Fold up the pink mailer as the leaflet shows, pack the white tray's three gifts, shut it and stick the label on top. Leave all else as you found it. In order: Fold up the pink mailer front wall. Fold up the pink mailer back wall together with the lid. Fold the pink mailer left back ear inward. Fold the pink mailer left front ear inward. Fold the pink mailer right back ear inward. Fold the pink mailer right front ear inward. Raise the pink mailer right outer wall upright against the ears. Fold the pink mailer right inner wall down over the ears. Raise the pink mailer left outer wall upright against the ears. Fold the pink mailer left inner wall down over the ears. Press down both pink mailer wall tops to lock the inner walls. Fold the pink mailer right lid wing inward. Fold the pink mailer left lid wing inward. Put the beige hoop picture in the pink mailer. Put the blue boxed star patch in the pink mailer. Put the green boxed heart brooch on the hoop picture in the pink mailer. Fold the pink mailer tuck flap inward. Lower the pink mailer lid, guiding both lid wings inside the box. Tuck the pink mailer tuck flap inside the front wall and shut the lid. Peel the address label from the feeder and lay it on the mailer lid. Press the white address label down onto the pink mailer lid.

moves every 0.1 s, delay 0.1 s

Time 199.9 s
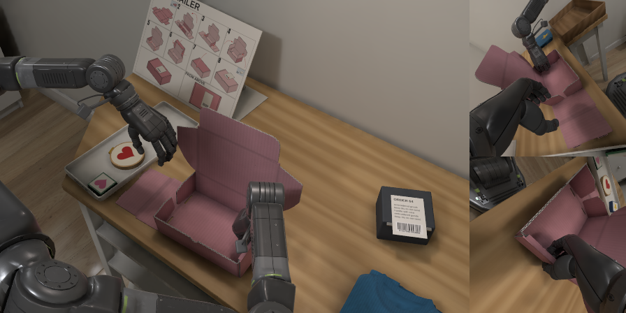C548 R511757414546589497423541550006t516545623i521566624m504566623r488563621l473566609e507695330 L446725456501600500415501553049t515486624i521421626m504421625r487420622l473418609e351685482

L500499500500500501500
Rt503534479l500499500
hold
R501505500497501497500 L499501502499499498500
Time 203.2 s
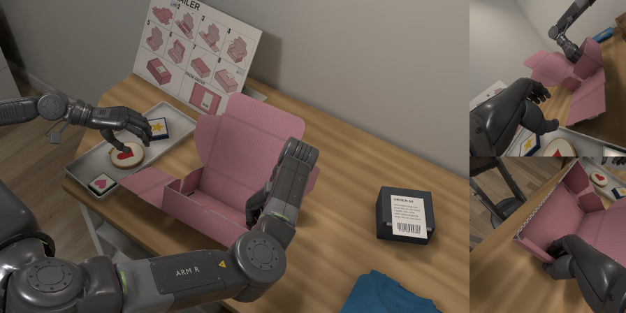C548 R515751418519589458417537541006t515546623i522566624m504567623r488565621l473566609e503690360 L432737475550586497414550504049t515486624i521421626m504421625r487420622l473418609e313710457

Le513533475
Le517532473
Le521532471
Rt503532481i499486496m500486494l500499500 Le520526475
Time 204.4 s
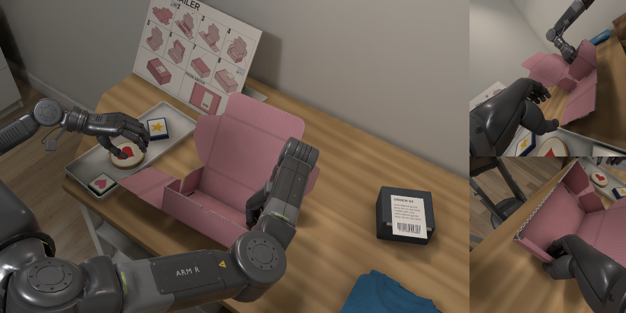C548 R515751418519589458417537541006t515545623i521566624m504567623r488565621l473565609e503690360 L428740469553585497416553505049t515486624i521421626m504421625r487420622l473418609e317728435

L491520476500502496500e490506472
L495519482499502497500
L498516488499502497500
L503508492
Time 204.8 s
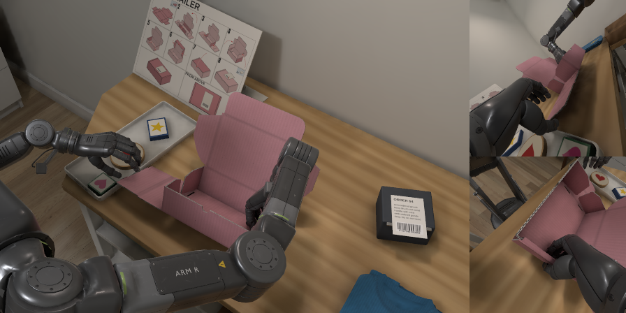C548 R515751417519589458417537541006t515546623i521566624m504567623r488565621l473565609e503690360 L426748460558581495419559507049t515486624i521421626m504421625r487420622l473418609e314730426

L508503493
L513499492
L514499490
Rm501485493r500495499l500501500 L512498491
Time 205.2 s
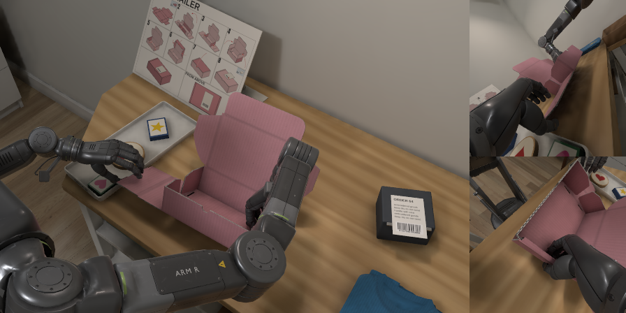C548 R515751417519589458417537541006t515545623i521566624m504567623r488565621l473565609e503690360 L429749458559581494420559507049t515486624i521421626m504421625r487420622l473418609e317731425

L509498494
R499502498501500496500 L506498496500500501500
R498504496505500493500 L503497496501501502500
R496506493509501491500 L502495495501502503500
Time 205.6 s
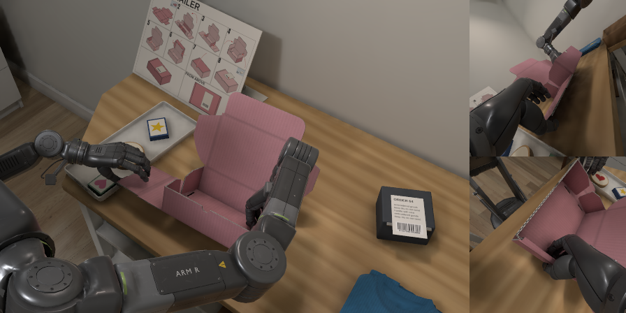C548 R514752417522590462418538542006t515545623i521566624m504567623r487565621l473566609e504691356 L432748455558582494419558508050t515486624i521421626m504421625r487420622l473418609e319732426

R496507492511501489500l500499500 L502494495501502503500
R495508491512501489500 L502495495500502503500
R496509492513500488500e506503463 L501496496t500499500
R496510493513500488500
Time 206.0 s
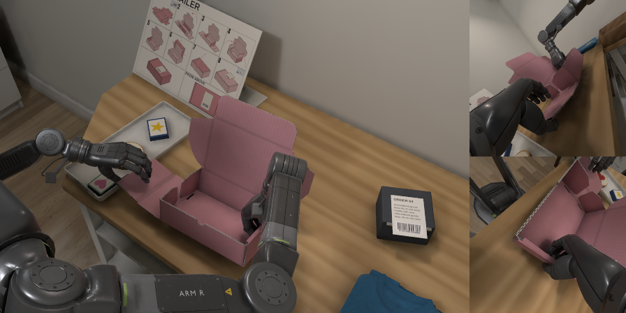C548 R513754415531592476422539549006t515545623i521566624m504567623r487565621l473566609e507693341 L433747453554584493417555510050t515486624i521421626m504421625r487420622l473418609e319732428

R496510494512500489500 L501497499500501501500
R497509496507501493500 L506489496501503505500
R499509498 L512480492502504508500
R500507499 L516475491502504511500
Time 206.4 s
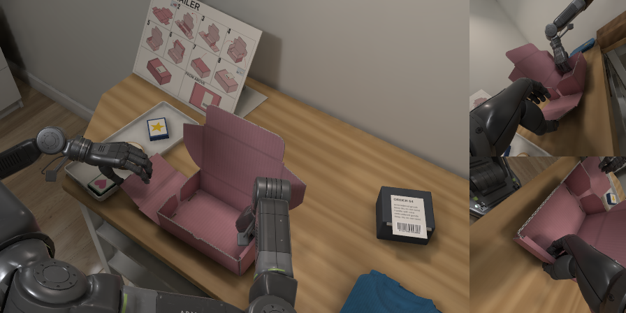C548 R512757414541591491427539556006t515545623i521566624m504566623r487564621l473565609e507695332 L435743451549587493414550513050t515486624i521421626m504421625r487420622l473418609e323731432

L517476491502505512500
R501507499498500499500 L520478489502505512500t500498500
L521481487502505512500
L523484486503505513500
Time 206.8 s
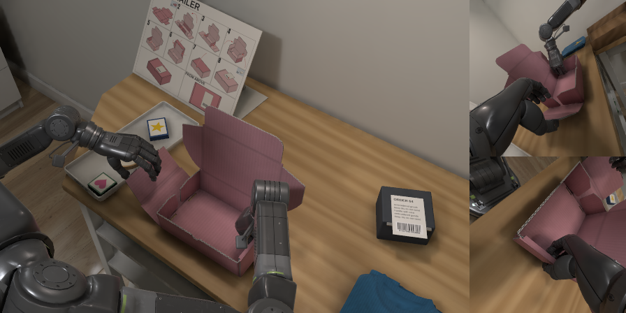C548 R512757414541591492426538556005t515545623i521566624m504566622r487564621l473565609e507695331 L442734447534594492408535520050t515486624i521421626m504421625r487420622l473418609e336731443

L524485486503506513500
L525488485503506513500e551493516
L525490484504505512500
L525493483504505512500
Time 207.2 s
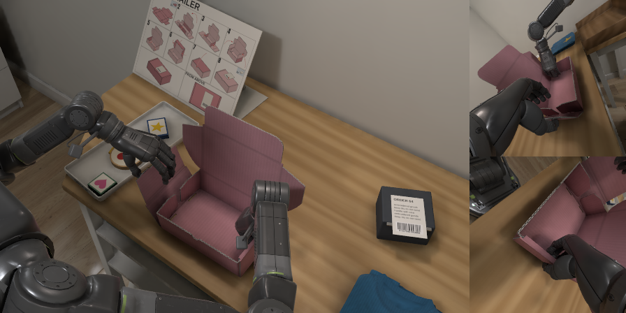C548 R512757414541591492426538556005t515545623i521566624m504566622r487564621l473565609e507695331 L451730441515599495406516529050t515486624i521421626m504421625r487420622l473418609e357727450

L525494483504505512500
L525497483504505511500t500497500
L525498483504506510500e540483505
L520500486503505508500e530483507
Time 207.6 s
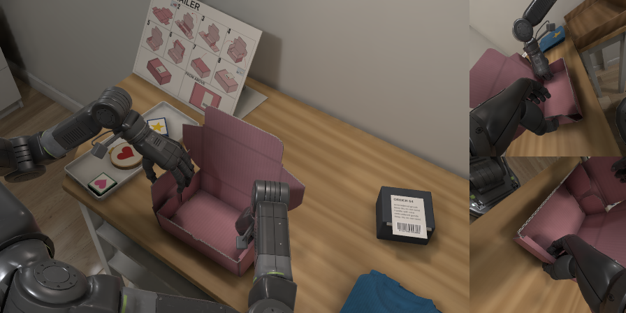C548 R512757414541591492426538556005t515545623i521566624m504566622r487564621l473565609e507695331 L460729434499600500407499536049t515485624i521421626m504421625r487420622l473418609e375721453

L515500490502503506500e521485506
L507501495501501503500e511492503
Rt506535478i499484495m500491499l500501500 L501500500
L492500507499500497500t501498500
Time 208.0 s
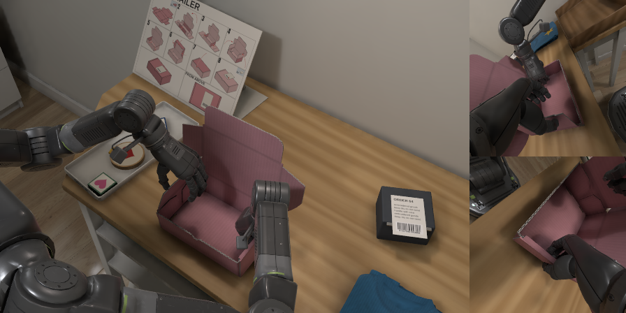C548 R512757414541591492426538556005t515545623i521566624m504566623r487563621l473566609e507695331 L464729432493600503408493539049t515485624i521421626m504421625r487420622l473418609e380717455

L482500513498500495500
L472500520497500493500
L465502523496500492500
Rm501490497l500499500 L464506524497500493500
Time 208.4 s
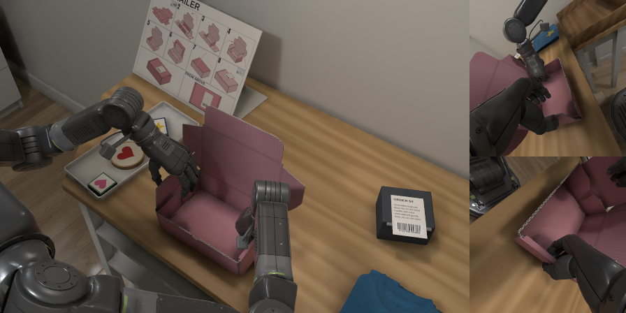C548 R512757414541591492426538555005t515545623i521566624m504566624r487564621l473566609e507695331 L456729437501600500408501539048t515484625i521421626m504421625r487420622l473418609e366721457

L464511524498500496500t501500500
L467512524
L469510522500500501500t500501500
L482494513501500503500
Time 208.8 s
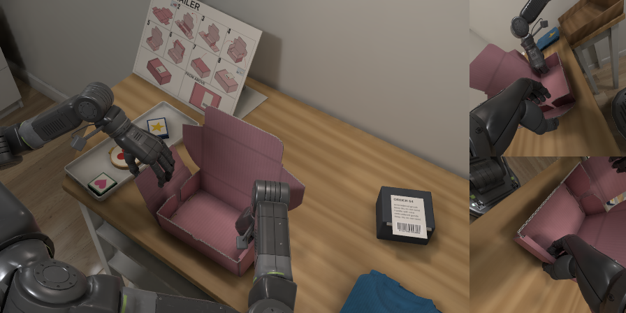C548 R512757414541591492426538556005t515545623i521566624m504566624r487564621l473565609e507695331 L441733446507600497408507539048t516484625i521421626m504421625r487420622l473418609e347721459

L496479503502500505500
L509475496502500505500
L513482492
L510491494500500502500
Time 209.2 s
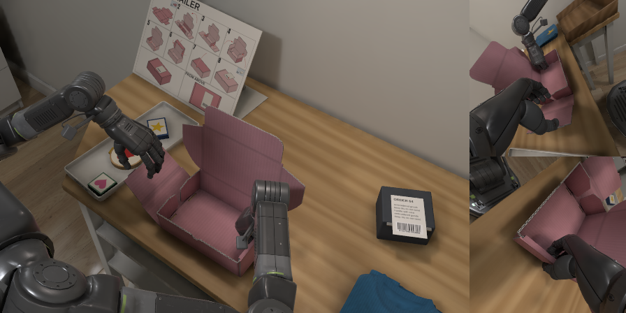C548 R512757414541591492426538556005t515545623i521566624m504566624r487564621l473565609e507695331 L441726447501600500408501539049t516485625i521421626m504421625r487420622l473418609e354717463

hold
hold
hold
hold
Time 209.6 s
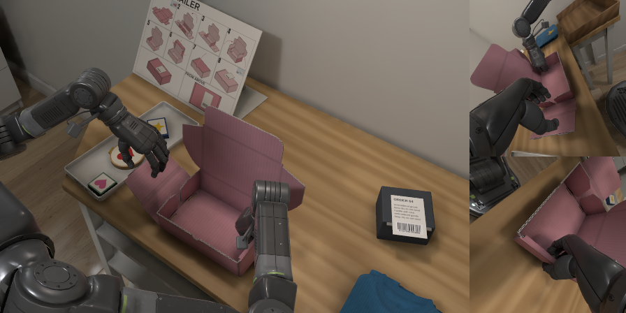C548 R512757414541591492426538556005t515545623i521566624m504566624r487564621l473565609e507695331 L441725446500600500408500539049t516485625i521421626m504421625r487420622l473418609e355717463

L501500501
L502500502
Le502502497
Rt504534478i500485495m500489496l499501500 L501500501
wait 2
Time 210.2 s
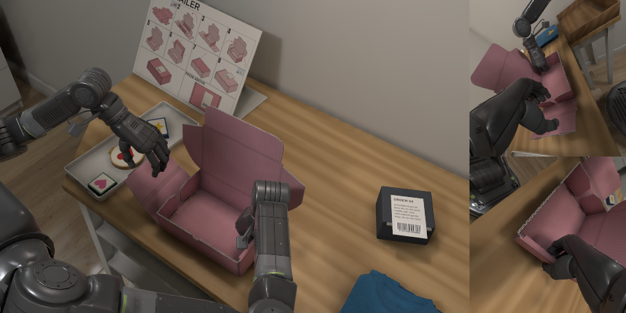C548 R512757414541591492426538556005t515545623i521565624m504566623r487563621l472566609e507695331 L442725446500600500408500539049t516485625i521421626m504421625r487420622l473418609e356718462

hold
L495504509498501495500
R501506499 L489509519495501489500
L483515530493500484500
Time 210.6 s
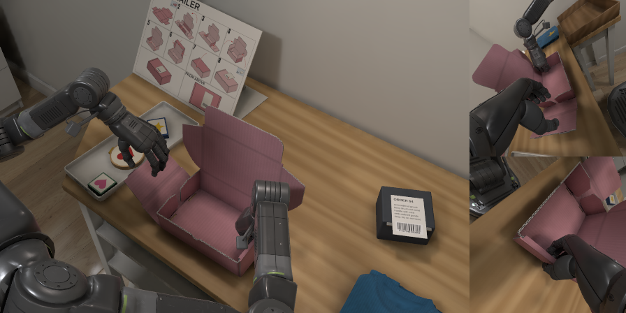C548 R512757414541591492426538555005t515545623i521565624m504566623r487563621l472566609e507695331 L440727450507600497408508539049t516485625i521421626m504421625r487420622l473418609e349719461

L480517535491500481500
L478519538491500479500
L479520539491500479500e464511476
L481524536492500481500
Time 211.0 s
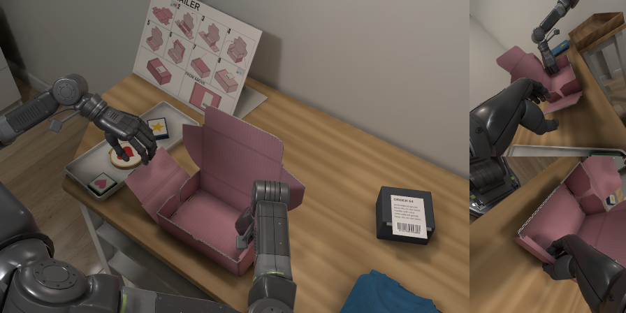C548 R512757414541591492426538556005t515545623i521565624m504566623r487563621l472566609e507695331 L431735466538591483416541536049t516485625i521421626m504421625r487420622l473418609e330723453

L484528530493500483500
L491528518496500489500
L498525506
L502514500500500500500
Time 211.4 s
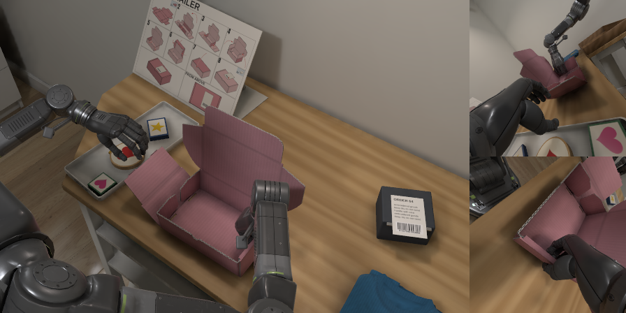C548 R512757414541591492426538556005t515545623i521565624m504566623r487563621l472566609e507695331 L428745472550584479423554533049t516485625i521421626m504421625r487420622l473418609e328727446

hold
L501500500
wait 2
L506498497
L512496493
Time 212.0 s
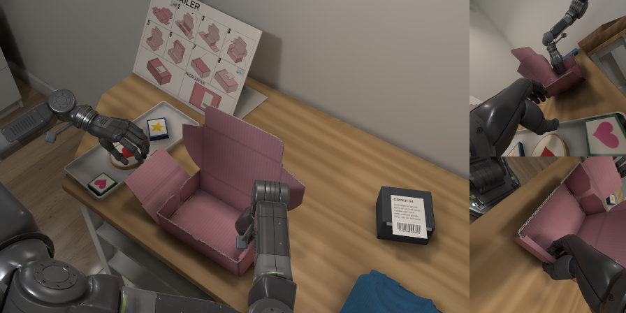C548 R512757414541591492426538555005t515545623i521565624m504566623r487563621l472566609e507695331 L429746471549584479422554533049t515485625i521421626m504421625r487420622l473418609e329727445

L517491490502501501500
L519488488504501502500
L520485487505501501500
L520484486506502501500
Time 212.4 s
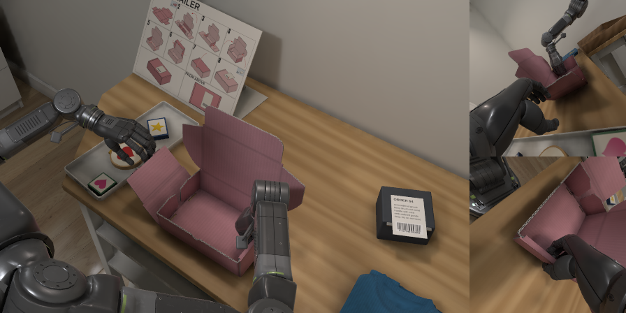C548 R512757414541591492426538556005t515545623i521565624m504566623r487563621l472566609e507695331 L436741467547586482422551536049t515485625i521421626m504421625r487420622l473418609e332727447

L519484488506502502500m501499500
L519485488507502502500
L519486488508502504500
Rt504534479m501488495 L519487488511503505500
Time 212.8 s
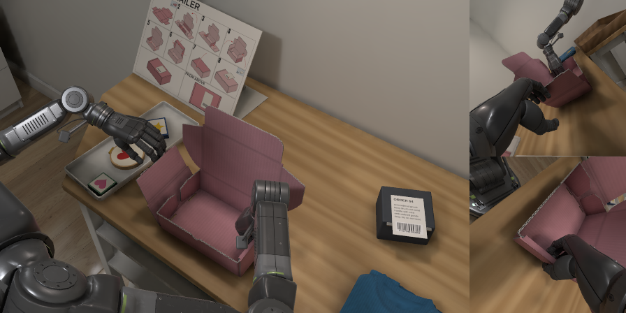C548 R512757414541591492426538555005t515545623i521565624m504566623r487563621l472566609e507695331 L442736463545589488422545543049t515485625i521421626m504421625r487420622l473418609e338726451

L519488488512503506500
L518490487512503507500
L519492486512503507500
L519494486512502506500m499499500
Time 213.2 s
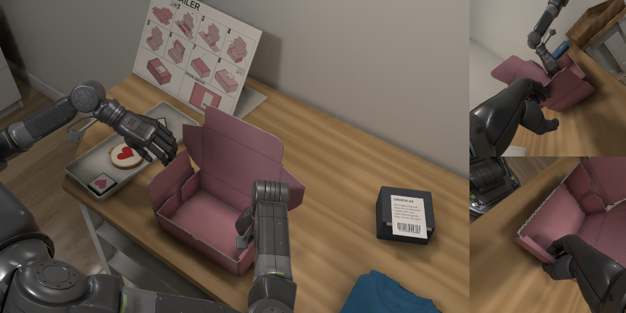C548 R512757414541591492426538556005t515545623i521565624m504566623r487563621l472566609e507695331 L449732458536593502420530552049t515485625i521421626m505421625r487420622l473418609e347723456

L520496486512502506500
L520497486511501507500
L521501485509500508500
L521506484507498508500
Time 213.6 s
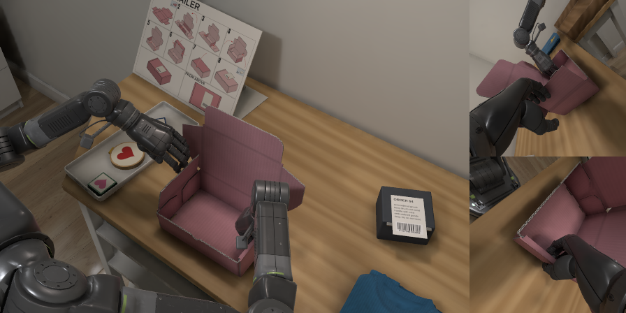C548 R512757414541591492426538556005t515545623i521565624m504566623r487563621l472566609e507695331 L457731453527595516419513557049t515485625i521421626m504421625r487420622l473418609e359721458

L520510485505498507500
L518514487504498506500
L515519491
L512523494501500502500i500496500
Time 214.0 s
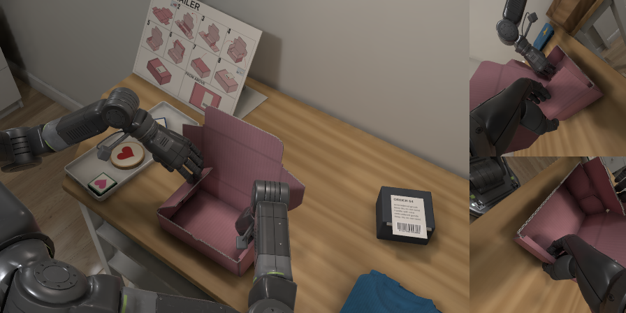C548 R512757414541591492426538556005t515545623i521565624m504566623r487563621l472566609e507695331 L465736447517596523417501555048t515485625i521424625m504420625r487420622l473418609e368721456

L508526496503502504500m500501500
L505526497505503507500i500495500
L503522499506503508500i500495501
L502517500506503507500i500496501
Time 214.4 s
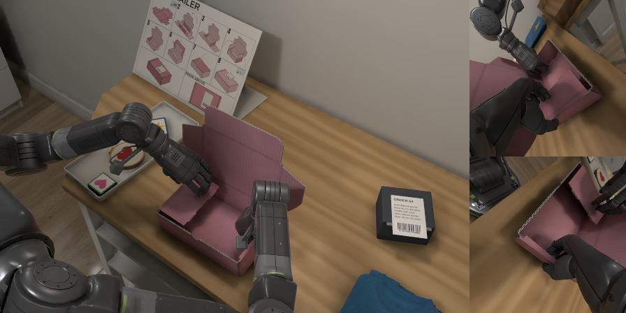C548 R512757414541591492426538556005t515545623i521565624m504566623r487563621l472566609e507695331 L467745446512596527418494557049t515485625i521421625m504421625r487420622l473418609e372722454

L501514500505503506500
L500513500504503505500
L500511501503502504500i501501500
L500508501503502503500i501502500
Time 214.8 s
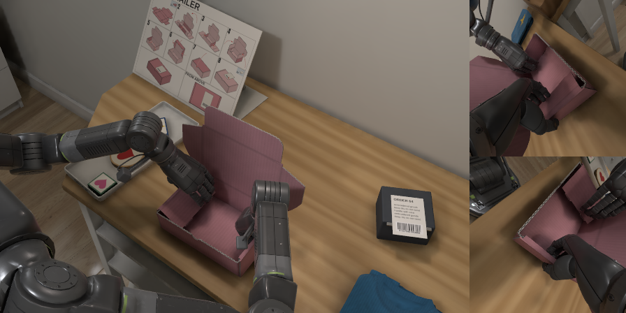C548 R512757414541591492426538556005t515545623i521565624m504566623r487563621l472566609e507695331 L467750446505594533422484560051t515485625i521418626m504421625r487420622l473418609e374721454

L500504500
Li500502500
L500501500
Ri499486496m500487494r500497500 Li500502500
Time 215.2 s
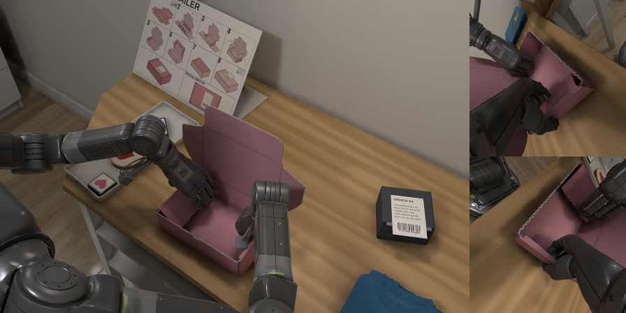C548 R512757414541591492426538556005t515545623i521565624m504566623r487563621l472566609e507695331 L467752446504594535423481561050t515485625i521420626m504421625r487420622l473418609e375721454

Li500502499
hold
Rr501499500 L499502501t500495500i501500500m500505500r500505500l500506500
L496505502500501501500t499500500i500500501
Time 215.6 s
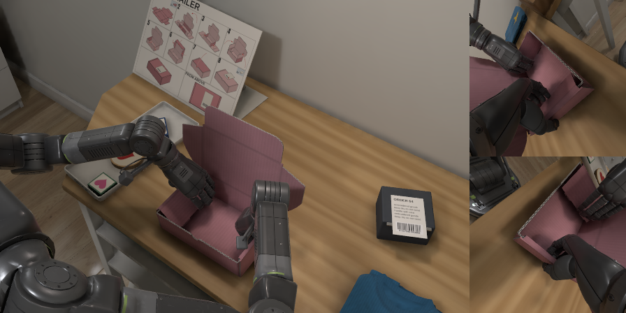C548 R512758414541591492426538555005t515545623i520565624m503566623r487564621l472566609e507695331 L467752446504594535423481561049t515485625i521421625m504422625r487421622l473420609e375721454

L495507503m500505500r500505500l500505500
Rt504534480r500497499 L495507503t500499500m501500500r500504500l500503500
L496506503500501500500t501492499i500504499m501501499
L496506503499501499500
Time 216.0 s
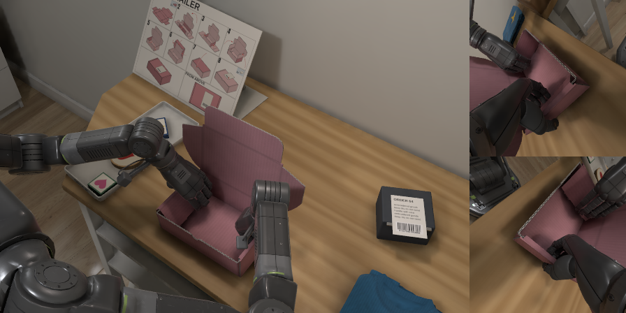C548 R512758414541591492426538555005t515545623i520565624m503566623r487564621l472566609e507695331 L465755447504594535424480562044t515482624i521421626m504425625r487427622l473426609e373721454

L496505504498501498500t500493499i500504500m500503500r500502500l500502500
L495504504497502497500t500496499i500504500r500502500l500502500
L496503503496502495500t500497500i500504500m500503500r500502500l500502500
L497502503495502495500t500497500i500504500m500503500r500503500l500502500
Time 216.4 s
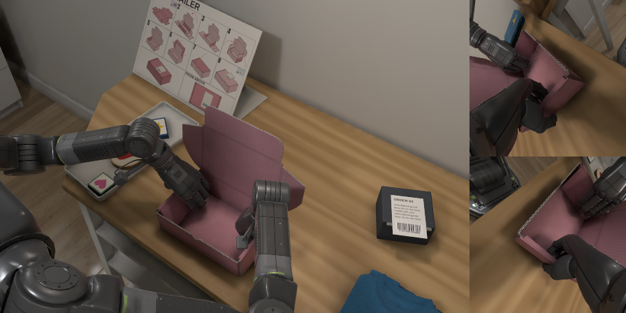C548 R512758414541591492426538555005t515545623i520565624m503566623r487564621l472566609e507695331 L464757448510595530424488564033t516475623i520425625m504428625r487430622l472428609e369723454

L497502503495502495500t500497500i500504500m500503500l500503500
L497501503495502495500t500497500i500504500m500503500r500503500
L497500503495502495500t500497499i500505499m500504499l500503500
L498499503496502496500t500496499i500505499m500504499r500502500
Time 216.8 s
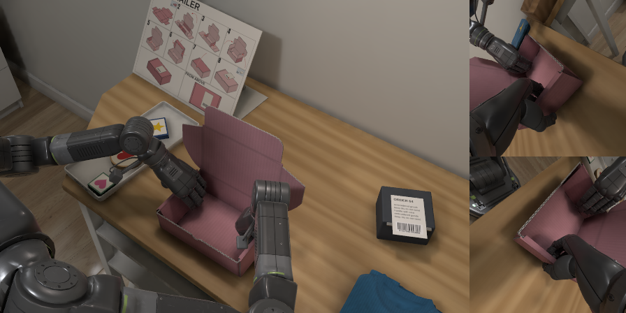C548 R512758414541591492426538555005t515545623i520565624m503566623r487564621l472566609e507695331 L463757448517596523426497567027t516471623i520427625m504430625r487433622l472431609e364724454

L499499502497501496500t500495499i500506499m500504499r500502500l500502500
L499499502498501497500t500496499i500506499m500504499
Lt500495499i500506499m500504499l500501500
Lt500495499i500507499m500505499r500501500l500502500
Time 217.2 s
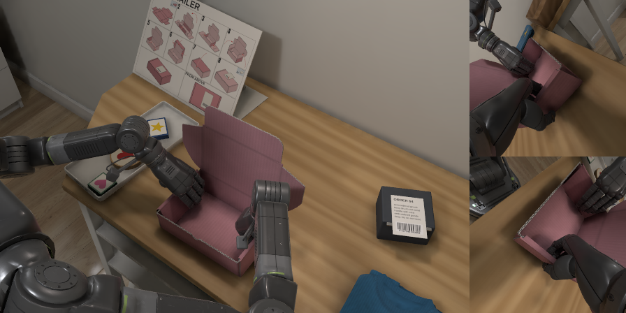C548 R512758414541591492426538555005t515545623i520565624m503566623r487564621l472566609e507695331 L463757448521596520427501568021t516467622i520430625m504432625r487435622l472433609e362724454

R501506499499500499500 Lt500495499
R501505499501498501500 Lt500493498i500507498m500505499r500502500l500502500
R502503498504495503500 Lt500492498i500507499m500505499r500503500l500502500
R502502498507493505500 Lt501491498i500508499
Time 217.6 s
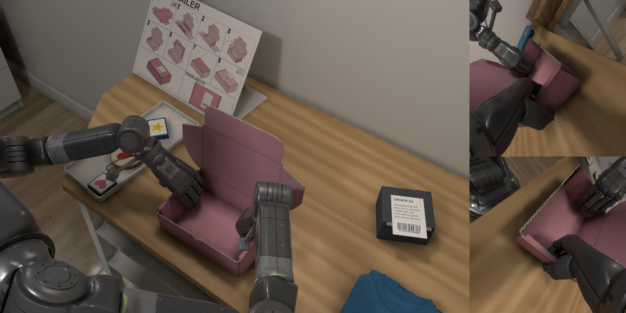C548 R512758414538592496423534554005t515546623i520566624m503565623r487564621l472566609e507695330 L463757448521596521427501568016t516464622i521433625m504435625r487437622l472435609e362724454

R502501498509492506500 Lt501490497i500508498m500505499
R502499498509491506500 Lt501488496i500509498m500506499r500502500l500502500
R502499498508492506500t504531481i500484495m502487494 Lt501486495i500510497m500507498
R501498499507494505500 Lt501485495r500502500l500502500
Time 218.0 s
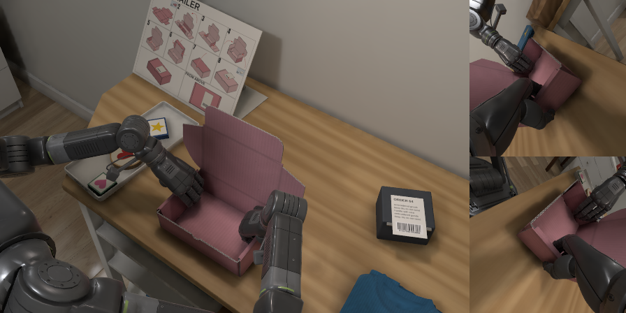C548 R513758413528595513414519548003t516548622i520567624m504565623r487563621l472566609e507696325 L463757449520596521427501568012t516463622i521435625m504438625r487439622l472437609e362724454

R498498502505496503500t502526485i500484496m501488495r500498500 L498499503t502484494i500510497
R494498507502499501500i500485496r500499500 L495499508499501500500t502484494m501506498l501501500
R489498513t500521489i500488497m500490496r500501500 L492499515499502500500t502483493i499510497m501506498r500502500l501501500
R485499518500502500500t500525486i500486495m500489495r500502501 L490499521500503499500t502483493i499510497m500506498l500502500
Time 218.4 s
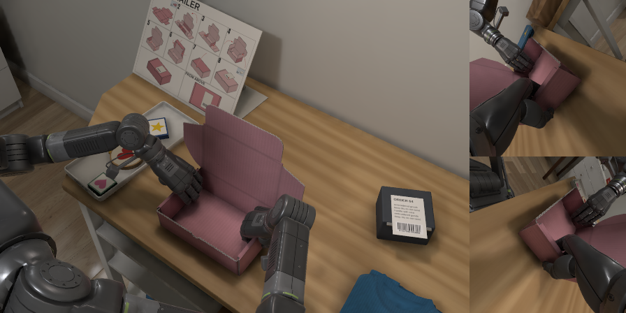C548 R511758416526595516413516547004t516547622i521567625m505564623r487563621l472566609e506697326 L461758453521596520428501569005t516459621i521439624m504441624r487441622l473439609e361723456

R483499521500503500500t501529483i499484495m500488495r500499500 L490499524500503499500t502483493
R482499522500503499500t502530481i499483494m500488494 L489499525500503500500t503482492i500510497m500507498r500501500
R481499521500503499500r500499500 L489499525500503500500t503480491i500511497r500502500l500501500
R481499521501503500500r500501500 L489499525500503500500t503479490i499512496m501508497l500502500
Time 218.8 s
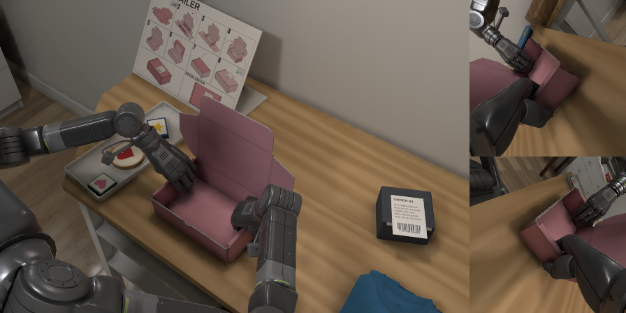C548 R506758423527595514415517550003t516547622i520567624m504564623r487563621l472566609e505699332 L457757462522596519431502572004t516459622i521440624m504441625r487442622l472440609e357720459

R483499519501503500500r500502500 L490500522500503500500t503477489i499513496r500502500
R486499516 L492500517t503476488m500509496r501506498
R491499510500501500500r500498499 L495500510500502500500t504475487i500514495
R494499505t501530482r501496499 Lt504473487i499515495m500509497l500501500
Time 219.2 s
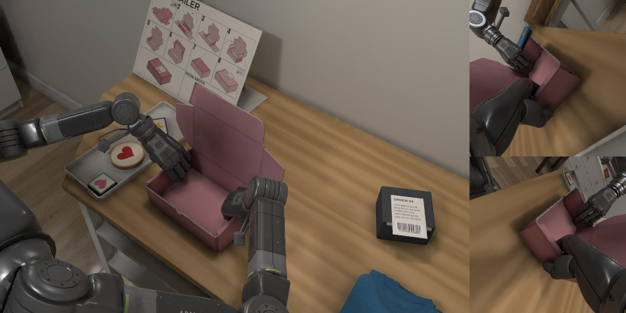C548 R501758429527595514417516553003t516547622i520567624m504564623r487564621l472566609e504700336 L454757469522596518433502574003t516459622i521440625m504442624r487443622l472442609e356718462

L499500501500500500500t504472485i499515494
hold
Rm501488494r500501500 Lt504470484i500516494m501510496
R497499501501500499500t501527484i501486496m501489495 L499500499501500499500t504471485
R497499500505501498500t499520490i501490498m501491496e501499493 L499500498504499497500t503478490i499512496m501508497
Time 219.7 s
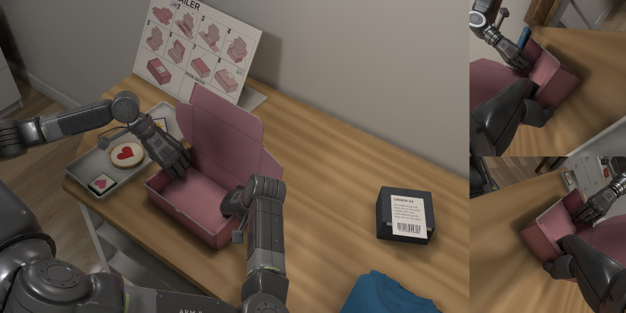C548 R501758429527595514417516553003t515547622i520567624m504564623r488563621l472566609e504700337 L454757470523596518433502575003t516459622i521441625m504442625r488444622l472443609e356718462

R497499499509501496500t497512494i501495499m501493497 L498500498507498494500t502484493i499508497m500506497r500503499e489508493
R497499498513501493500t496508496i500497499m500496498 L498500497510498491500t501488496i499506498m500505498
R497498498515501492500t497506497i500499499m500497499 L498499497513498490500t501491497i500504499m500504498
R497497498516501492500t498505498i500499500m500498500 L498499497514498489500t501493497i500502499m500503498
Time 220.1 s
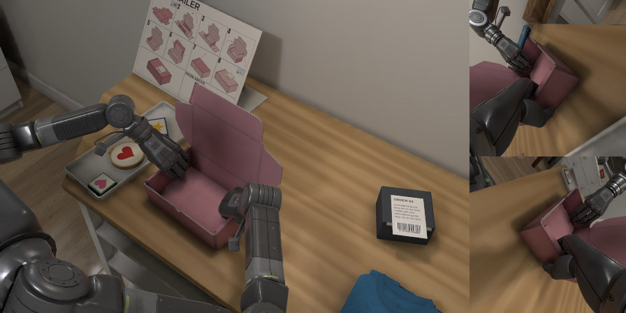C548 R501758430535589528419514557006t514545623i521567624m504564623r488563621l472566609e504701328 L454757469532590531432499573005t516461623i521441625m504442625r487444622l472443609e350721459

R498497498517501492500t500503499i500501500m500500501r500501500 L498499497514498489500t501495499i500501500m500502499r500502499
R498498498517501492500t501501500i500501501m500501501 L498499497513498488500t500497499i500499500
R498499497516501492500t501501500i500502500 L498498497513498488500
R498499498515500492500t501501500r500501501 L498498498512498489500
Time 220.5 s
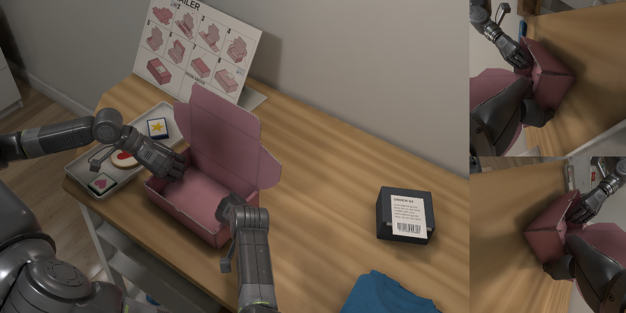C548 R500757430543578545421509560009t514544623i521569625m504566624r488564621l472566609e502704318 L454757469542578545430497571006t516462623i521440625m504442625r487444622l472443609e342724454

R499500498513500493500 L499500499511498491500t500498499i500501499m500501499r501501500
R499505498508500496500 L499505500507499495500i500501500
R500512498t499504498r500499500 L500511500t500497499i500501500
R501517498501500499500t499505498i500499500m500498499 L500515501501500500500t500496499i500501500m500502500r500502499
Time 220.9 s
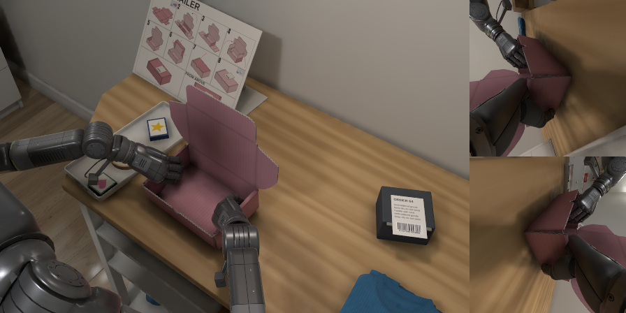C548 R500755430548568555422505562012t516541624i521570625m504567625r488565622l472566609e500706315 L454755469549567555428496569007t516463623i521440625m504442625r488443623l472443609e339726451

R501519498t499507498 L499518501t500495499i500502500
R502520497t500508498i499498500m500499500r500499499 L498519501t499496499r500503499
R502521496 L498519500r500502499
Ri500499500
